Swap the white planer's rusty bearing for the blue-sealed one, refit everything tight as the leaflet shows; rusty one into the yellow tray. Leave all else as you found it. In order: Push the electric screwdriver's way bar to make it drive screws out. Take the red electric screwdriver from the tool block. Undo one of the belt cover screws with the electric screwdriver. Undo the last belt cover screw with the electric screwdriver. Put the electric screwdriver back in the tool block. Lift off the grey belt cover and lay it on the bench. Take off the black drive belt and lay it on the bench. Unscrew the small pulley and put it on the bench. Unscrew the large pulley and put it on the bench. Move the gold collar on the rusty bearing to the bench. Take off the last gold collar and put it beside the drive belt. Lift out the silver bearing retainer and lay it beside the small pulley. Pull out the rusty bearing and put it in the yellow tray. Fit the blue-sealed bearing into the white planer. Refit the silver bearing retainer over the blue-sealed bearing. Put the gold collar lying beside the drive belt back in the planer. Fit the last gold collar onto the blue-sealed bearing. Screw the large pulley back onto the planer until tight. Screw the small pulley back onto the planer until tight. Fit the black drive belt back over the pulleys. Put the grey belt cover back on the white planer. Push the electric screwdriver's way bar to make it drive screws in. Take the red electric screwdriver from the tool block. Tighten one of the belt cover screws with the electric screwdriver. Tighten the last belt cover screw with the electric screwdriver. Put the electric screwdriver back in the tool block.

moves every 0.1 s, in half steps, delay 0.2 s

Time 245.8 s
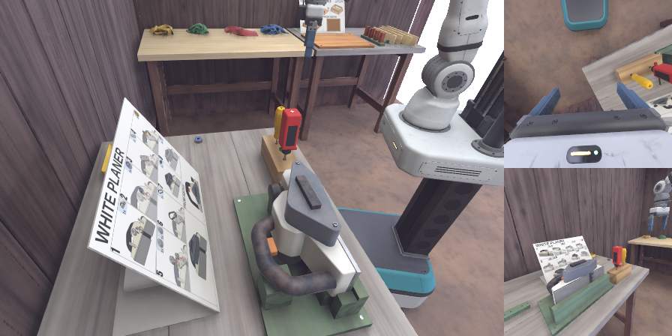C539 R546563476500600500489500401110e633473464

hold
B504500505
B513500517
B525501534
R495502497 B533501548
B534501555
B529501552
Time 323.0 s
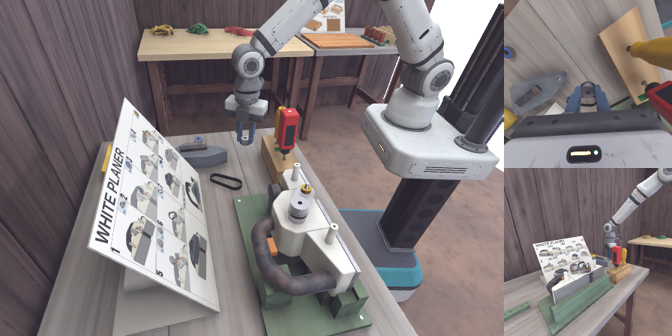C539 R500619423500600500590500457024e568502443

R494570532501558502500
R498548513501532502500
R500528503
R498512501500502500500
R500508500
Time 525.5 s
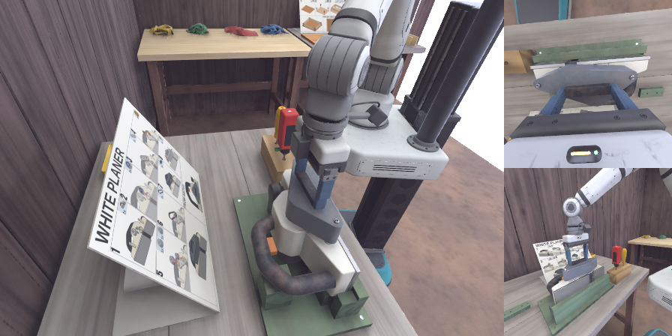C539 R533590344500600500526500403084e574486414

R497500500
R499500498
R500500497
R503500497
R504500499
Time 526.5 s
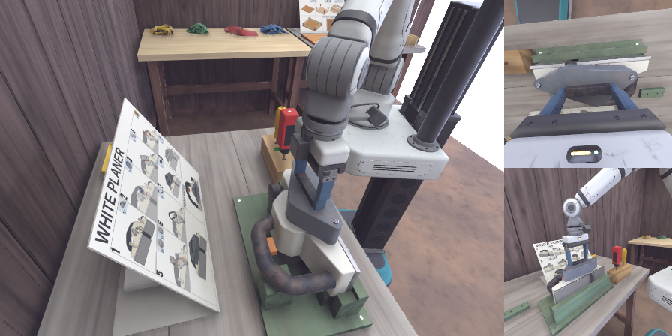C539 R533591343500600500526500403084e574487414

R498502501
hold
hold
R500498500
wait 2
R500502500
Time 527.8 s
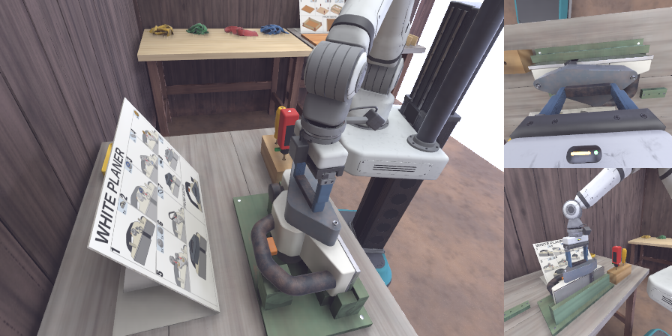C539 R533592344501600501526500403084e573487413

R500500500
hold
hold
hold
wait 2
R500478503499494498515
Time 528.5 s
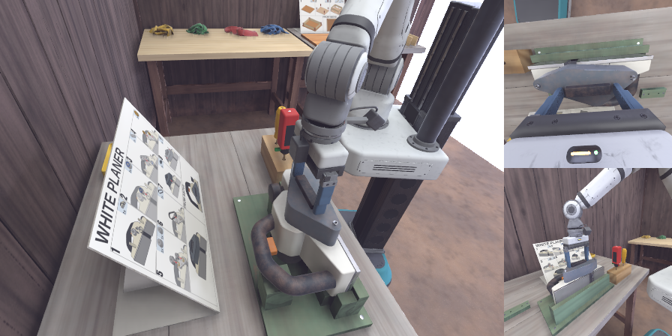C539 R533592344500600500526500403095e574487413

R497460508497482497500
R484450533493460498500
R469460562489436496500
R459472587489424494500
R454484599489422491500
R452494603492424491500
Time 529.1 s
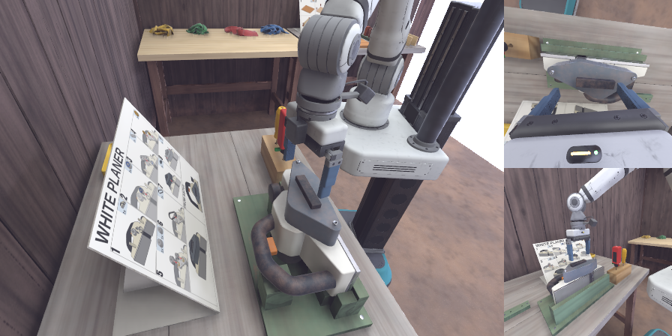C539 R529584352503600495555494417110e574482424

R450498607492424491500
R450502607494426490500
R450502607495428488500
R452504606498428489500
R453502605499430490500
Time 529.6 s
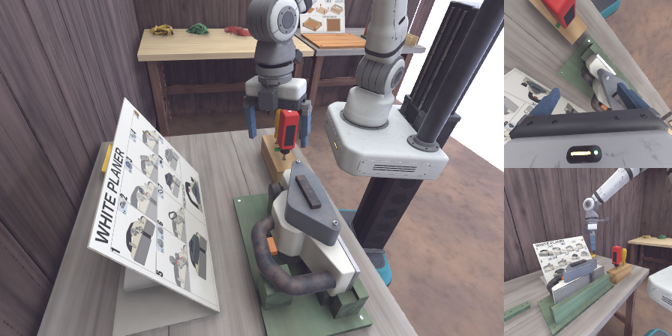C539 R516582378516599494593483467110e569480435

R459502589501440492500
R467502571502452493500
R478502548503468495500
R487502530503480497500
R495500515502490499500
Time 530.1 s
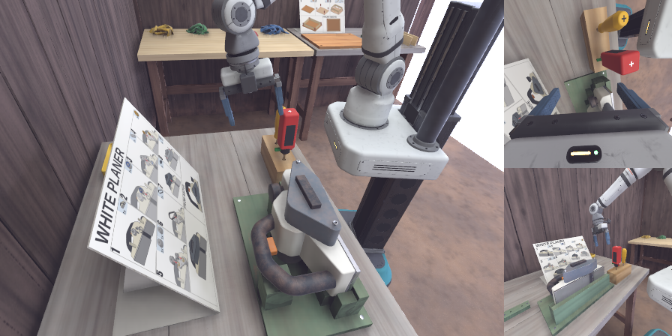C539 R506583400525597504595475517110e562481439

R497500505
hold
hold
hold
R500522500
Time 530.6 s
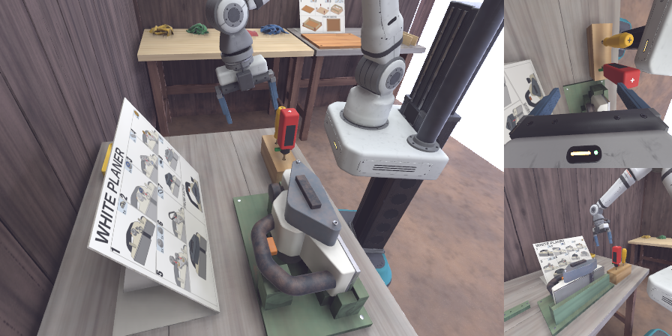C539 R505583402526596506594473522110e561482439

R498548501
R498580501
R496598501
R497608503500502503500
R497606503
R501590502
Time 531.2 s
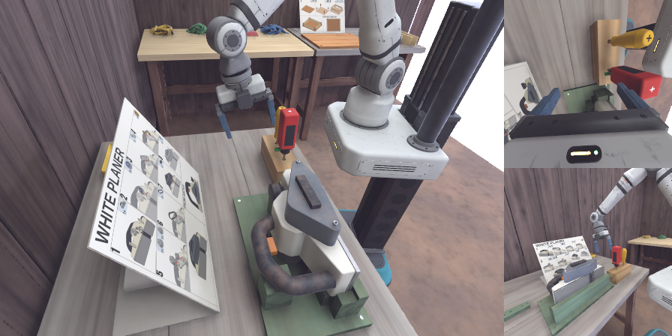C539 R505600403526596506594473522110e553487434

R504570502500500500500
R513540502
R522516504
R527500506
R522498504
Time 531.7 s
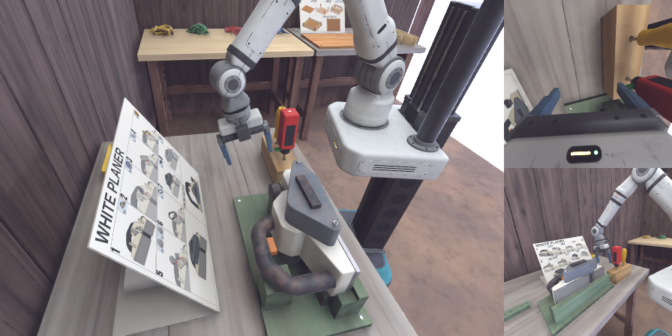C539 R506618403526596506594474521110e547492431

R514500504
hold
hold
hold
R486488496
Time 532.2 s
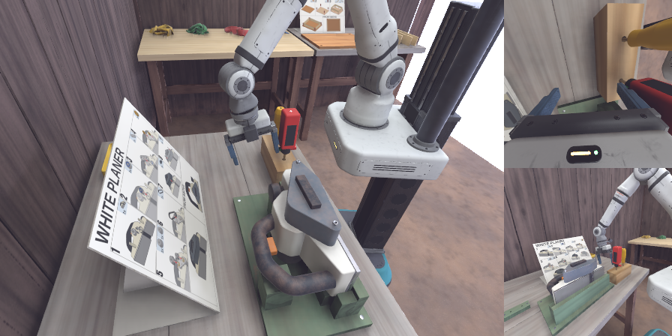C539 R510618404525597506594474521110e549491432

R473472494
R475444495
R490418498
R500396500
R504386502498500501500
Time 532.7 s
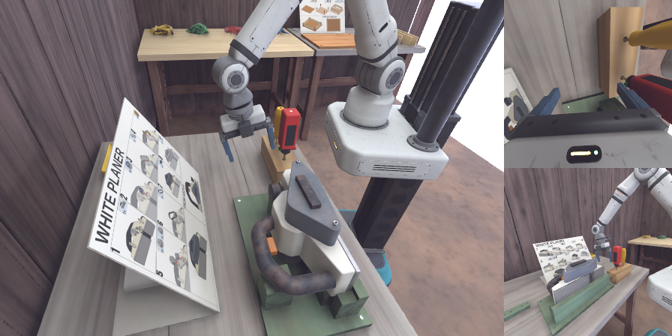C539 R506610403525597506594474521110e551488434

R510386502500500506500
R517392504498500510500
R527410506496500514500
R533432508496500517460
R559458512496500520500
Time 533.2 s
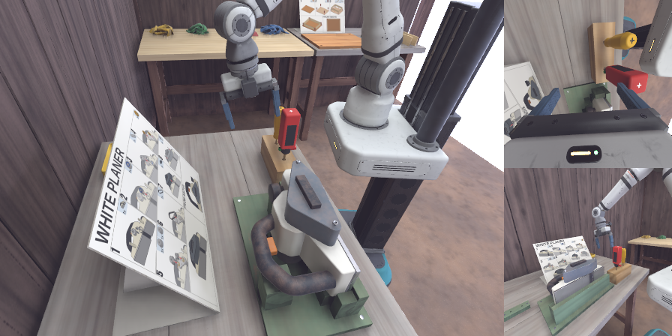C539 R508583404520598505595479522110e568478442

R580478515497500521500
R584494520497500518500
R570504516496500514500
R546508510498500510500
R529506506
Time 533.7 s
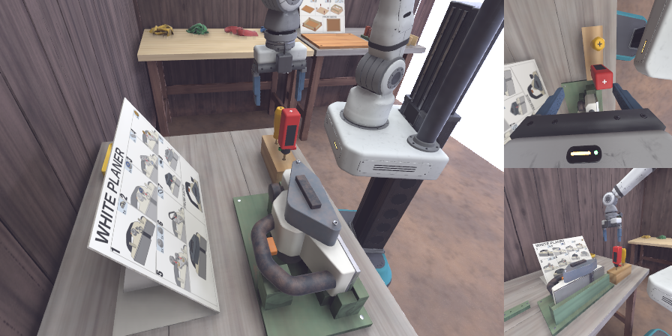C539 R524575408504600501597496522084e591471453

R515502502
R506502500500500500500
R500500500
hold
hold
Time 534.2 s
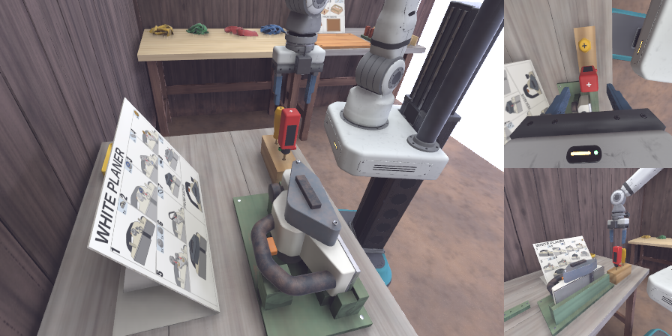C539 R529577409500600501598500522070e594471456

R500522500
R500548500
R500574500500498500500
R500586500
R500582500
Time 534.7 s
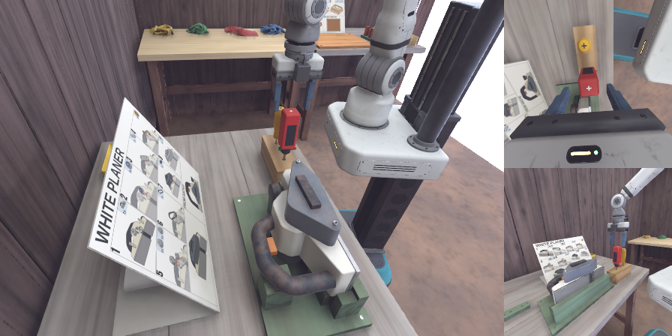C539 R529585409500600500597500523070e590471453

R500568500
R500546500
R501530502
R500514500
hold
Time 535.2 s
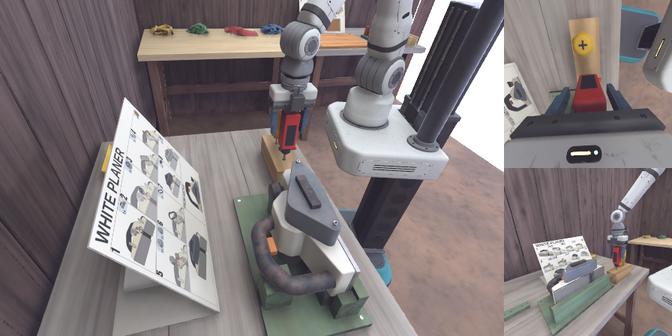C539 R530600409500600500597500523070e581473446

hold
R500498500500500500460
R500500500500500500460
R500500500500500500460
R500500500500500500460
R500500500500500500460
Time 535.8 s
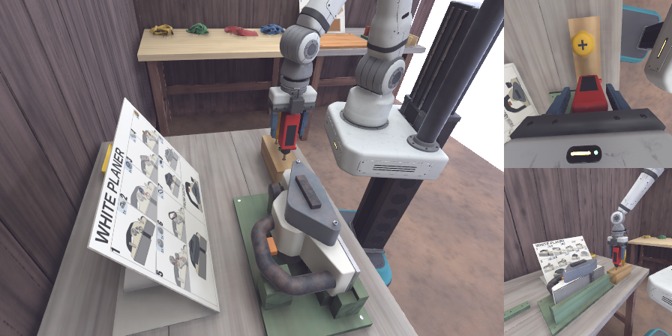C539 R529601409500600500597500523059e581474446

R500500500500500500460
R500500500500500500460
R500500500498500501490
R500500500498500501490
R500500500498500501490
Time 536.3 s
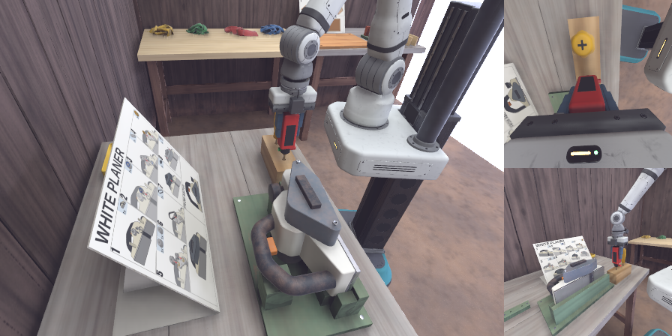C539 R530601409500600500597500523042e581474446

hold
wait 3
R499478498
R500456500
R500436500
R500432500
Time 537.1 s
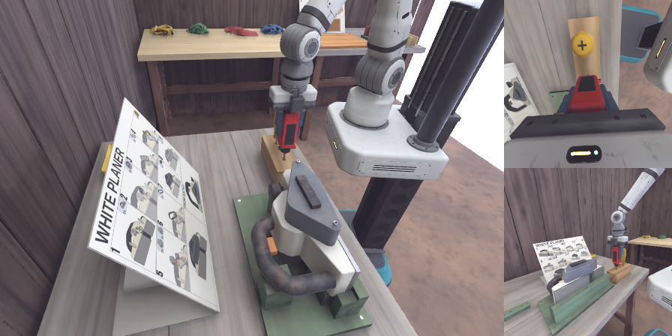C539 R530595409500600500597500523042e583473448

R499432498500502500500
R500438494500506500500
R501440480500518500500
R501440459500530500500
R500432436500540500500
